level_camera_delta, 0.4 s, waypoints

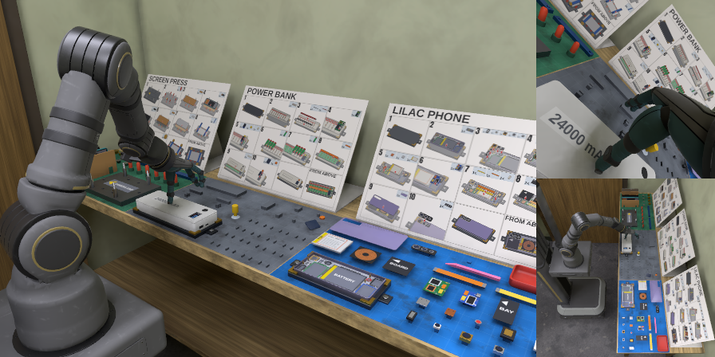R -218 434 1012, 8 99 10, 61 -13 78, 81, tips 13 -11 103, 18 87 105, 4 90 105. Base. Camera 494, -1 37 93, 100 2 0

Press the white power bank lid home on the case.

R507516508504500497499t500500500i500502499m500500500
